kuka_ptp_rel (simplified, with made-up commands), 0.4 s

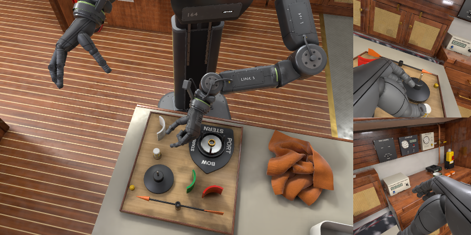R joints 8 120 9 134 -121 66 -33, 484 -347 412, 74 22 -63, 35 -93 10, 81, tips 13 -10 103, 18 89 104, 3 90 105, -11 90 102, -24 88 86. L joints 62 13 -94 101 0 -54 145, 489 -175 107, 15 -83 -54, -98 -18 0, 21, tips 12 -16 104, 13 -63 105, 5 -37 63, -8 -34 56, -18 -33 50. Torso joints 742. Base. Camera 878 -192 842, -53 5 -85, 11 99 -1

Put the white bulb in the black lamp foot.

L: PTP_REL {A1 -0.10, A2 -0.02, A3 0.05, A4 -0.19, A5 -0.06, A6 0.16, A7 -0.05}
L: GRIP(20.7)
